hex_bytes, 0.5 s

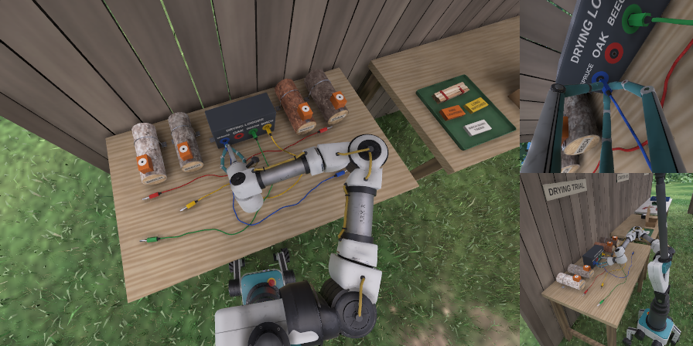R -136 793 414, -35 43 84, 12 90 -41, 9, tips 0 -13 197, 9 6 199, -8 6 199. Base. Camera 848, 0 93 36, 100 0 0

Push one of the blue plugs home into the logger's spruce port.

8027768C880080080096B80085C7C178E7B176C87C7B676C7FD7FD7FE
